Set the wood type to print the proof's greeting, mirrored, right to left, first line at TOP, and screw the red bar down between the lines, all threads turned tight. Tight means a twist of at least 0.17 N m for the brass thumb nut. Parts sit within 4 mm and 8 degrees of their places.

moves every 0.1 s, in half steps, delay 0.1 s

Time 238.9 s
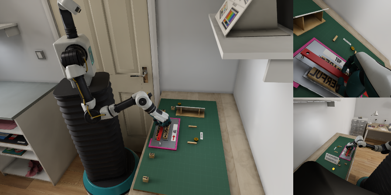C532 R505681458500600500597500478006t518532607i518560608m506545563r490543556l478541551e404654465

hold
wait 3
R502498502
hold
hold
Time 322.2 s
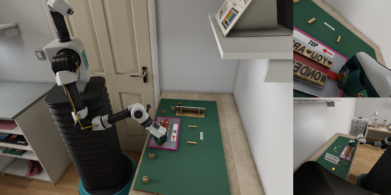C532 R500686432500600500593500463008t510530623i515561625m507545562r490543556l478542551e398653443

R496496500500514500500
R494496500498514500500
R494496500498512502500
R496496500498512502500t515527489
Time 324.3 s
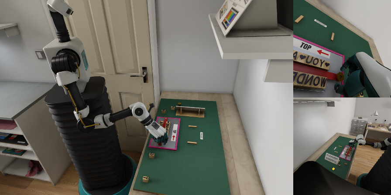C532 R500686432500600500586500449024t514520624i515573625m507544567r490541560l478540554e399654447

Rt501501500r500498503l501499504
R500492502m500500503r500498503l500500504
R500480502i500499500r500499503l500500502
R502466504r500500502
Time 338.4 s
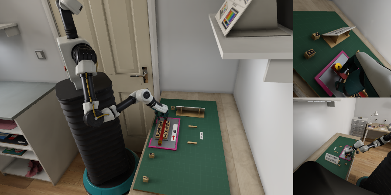C532 R506684482500600500600500502014t515525624i515564624m507545562r490542556l478542551e412644443

R493496512i500499500
R495498514i500502500
R495498512i499503501
R493498514i499505501
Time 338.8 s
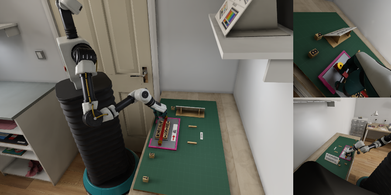C532 R504684484500600500600500502013t515526624i516561623m507545562r490542556l478542551e410645445

R495500514i499506501
R499500516i500506501
R503500518i500506501
R507500518
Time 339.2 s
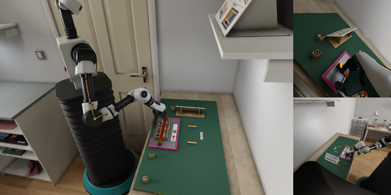C532 R503684486500600500600500502014t515526624i515564624m507545562r490542556l478542551e408647448

R507500518i500507502
R507500516i500508502
R509500513i499509502
R513498509i499509501
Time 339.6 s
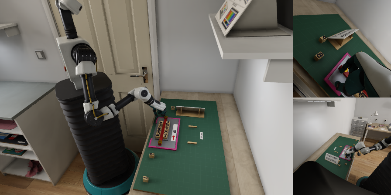C532 R504684489500600500600500502014t515526624i516564625m507545562r490542556l478542551e409649453

R514498507i499510501
R516498507i499510501
R516498505i498511502
R516498503
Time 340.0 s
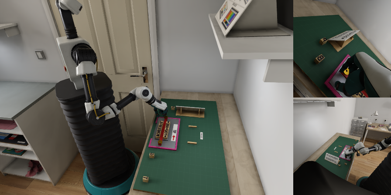C532 R506684490500600500600500502016t515526624i516568625m507545562r490542556l478542551e410650455

R514498497
R512498493i499504500
R509498489i499501499
R507498490i499498499
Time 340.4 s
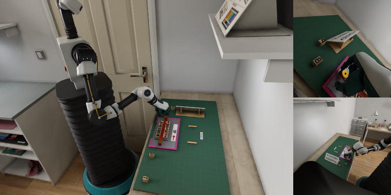C532 R509684490500600500600500502020t515526624i514576626m507545562r490542556l478542551e412650455

R505498492i500496499
R502498492i500495499
R499498488i500494499
R497498486i500493499
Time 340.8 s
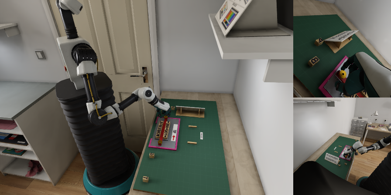C532 R510684488500600500600500502019t515525624i514574625m507545562r490542556l478542551e414649453

R497498486i500492499
R495498486i501491499
R495498488i501490499
R491498491i501490499
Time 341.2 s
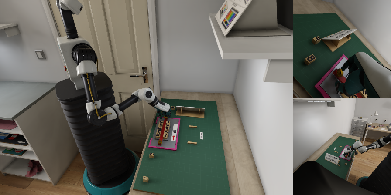C532 R510684485500600500600500502019t515525624i514573625m507545562r490542556l478542551e414647449

R488498493i502489499
R486498493
R486498495i502490498
R486498497
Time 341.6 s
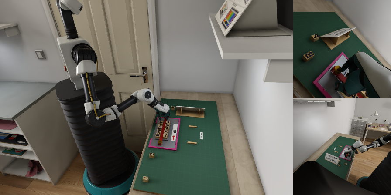C532 R509685483500600500600500502016t515525624i515569626m507545562r490542556l478542551e413645445

R486496505
R487496509
R487496511i501497499
R489496511
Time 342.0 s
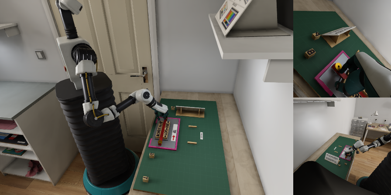C532 R506685482500600500600500502014t515525624i516563624m507545562r490542556l478542551e411644444

R489498513i501500500
R491498515i500503501
R495498514i499505501
R499498516i499506501
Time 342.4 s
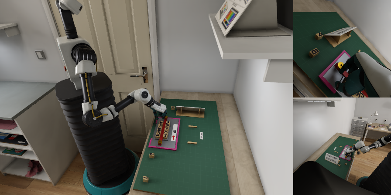C532 R504684484500600500600500502013t515526624i516562624m507545562r490542556l478542551e409645445

R501498516i499506501
R501498518i499507501
R501498518i499508502
R505500518i499508502
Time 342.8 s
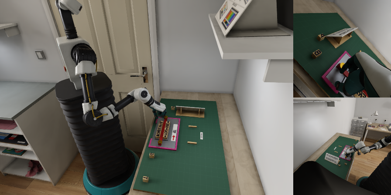C532 R503684487500600500600500502014t515526624i515564624m507545562r490542556l478542551e408647449

R509500515i499508502
R513500513i500509501
R513500511
R513498511i499511501
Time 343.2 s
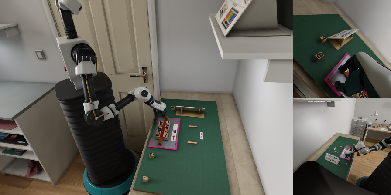C532 R504684489500600500600500502014t515526624i516564624m507545562r490542556l478542551e409649453

R513498511i499512502
R514498507
R516498501i498511501
R516498495
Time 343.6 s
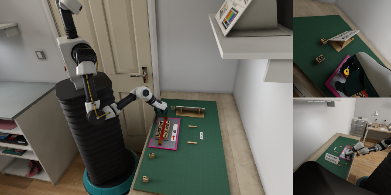C532 R506684491500600500600500502017t515526624i516571626m507545562r490542556l478542551e410651456

R514498493i498505500
R512498493i499501500
R507498492i499499500
R505498490i499497500
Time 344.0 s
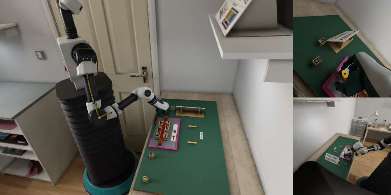C532 R509684490500600500600500502020t515525624i515576626m507545562r490542556l478542551e413650455

R501498488i500495500
R501498488i500493500
R501498488i501492499
R499498488i501491499
